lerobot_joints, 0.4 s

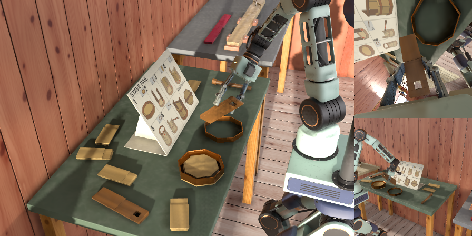R joints 40 15 -8 125 -134 -67 -20, 375 -103 986, 30 61 -73, -73 -35 -59, 57. Torso joints 321. Base. Camera 25 1205 1856, 32 -76 -57, -93 -37 -3
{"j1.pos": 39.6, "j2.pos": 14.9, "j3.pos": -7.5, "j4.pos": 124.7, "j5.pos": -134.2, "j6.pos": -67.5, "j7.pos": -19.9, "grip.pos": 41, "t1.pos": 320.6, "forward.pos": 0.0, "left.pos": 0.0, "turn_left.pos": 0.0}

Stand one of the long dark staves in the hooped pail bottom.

{"j1.pos": 34.8, "j2.pos": 12.6, "j3.pos": -7.1, "j4.pos": 127.7, "j5.pos": -131.4, "j6.pos": -70.9, "j7.pos": 5.6, "grip.pos": 34, "t1.pos": 320.6, "forward.pos": 0.0, "left.pos": 0.0, "turn_left.pos": 0.0}
